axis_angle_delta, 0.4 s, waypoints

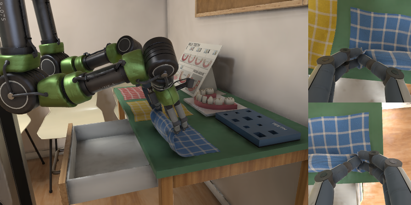R 450 -264 866, 33 1 -94, 1 -100 0, 0, tips 0 -7 142, 12 6 144, -12 5 145. L 449 -54 866, 33 1 -94, 1 -100 0, 0, tips 0 5 142, 12 -6 144, -12 -7 144. Base. Camera 208 -864 1147, 26 92 -30, 96 -28 -4

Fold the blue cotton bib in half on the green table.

right position: 2.5 0.0 -1.8; rotation: 0.01 1.00 0.00 5.9; thumb: 0.0 1.4 -0.7; index: 0.0 -1.1 -0.5; middle: 0.0 -1.1 -0.5
left position: 2.6 0.0 -1.8; rotation: -0.01 1.00 -0.01 5.7; thumb: 0.0 -1.3 -0.7; index: 0.0 1.1 -0.5; middle: 0.0 1.0 -0.5
base: 0.0 0.0 0.0
